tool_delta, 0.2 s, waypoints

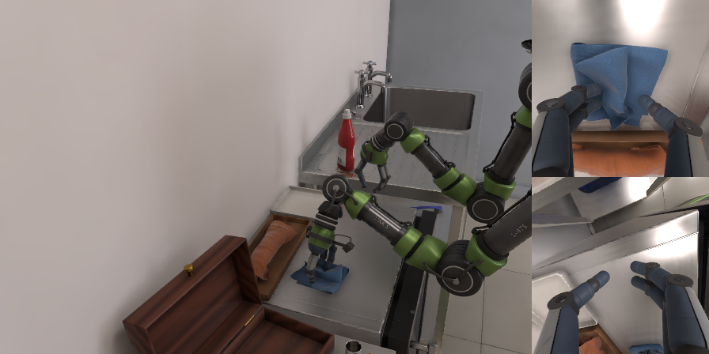R 311 778 1420, -4 100 -2, 79 2 -61, 28, tips 0 -24 146, 12 22 146, -12 22 146. L 103 829 1051, -5 99 11, -55 6 -83, 50, tips 0 34 146, 12 -33 147, -12 -33 146. Base. Camera 856, -2 46 89, 100 5 0

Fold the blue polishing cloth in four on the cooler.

R500500500t500500500i500500500m500501500 L506517498498501499501t500499500i500500500m500500500 B500500500
